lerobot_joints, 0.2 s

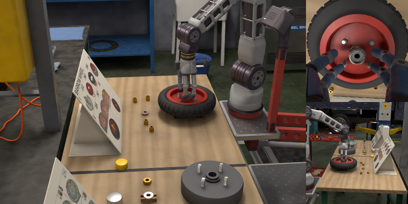R joints -29 -3 124 -1 58 -66, 632 176 102, 1 -1 -100, -10 100 -1, 68, tips 18 -46 147, 18 37 147, -18 38 147, -18 -38 147. Torso joints 271. Base. Camera 869 1739 866, -5 -89 -46, -100 6 -1
{"j1.pos": -29.4, "j2.pos": -2.7, "j3.pos": 124.5, "j4.pos": -0.6, "j5.pos": 58.2, "j6.pos": -65.9, "grip.pos": 54, "thumb_x.pos": 18.4, "thumb_y.pos": -46.4, "thumb_z.pos": 147.0, "index_x.pos": 18.4, "index_y.pos": 37.4, "index_z.pos": 147.4, "middle_x.pos": -18.4, "middle_y.pos": 37.7, "middle_z.pos": 147.1, "ring_x.pos": -18.4, "ring_y.pos": -37.7, "ring_z.pos": 147.2, "t1.pos": 270.9, "forward.pos": 0.0, "left.pos": 0.0, "turn_left.pos": 0.0}

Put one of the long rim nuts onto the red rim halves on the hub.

{"j1.pos": -32.0, "j2.pos": -0.7, "j3.pos": 118.5, "j4.pos": -3.6, "j5.pos": 61.9, "j6.pos": -56.4, "grip.pos": 55, "thumb_x.pos": 18.4, "thumb_y.pos": -47.4, "thumb_z.pos": 146.0, "index_x.pos": 18.4, "index_y.pos": 35.7, "index_z.pos": 147.0, "middle_x.pos": -18.4, "middle_y.pos": 29.7, "middle_z.pos": 146.1, "ring_x.pos": -18.4, "ring_y.pos": -38.4, "ring_z.pos": 146.9, "t1.pos": 270.9, "forward.pos": 0.0, "left.pos": 0.1, "turn_left.pos": 0.0}
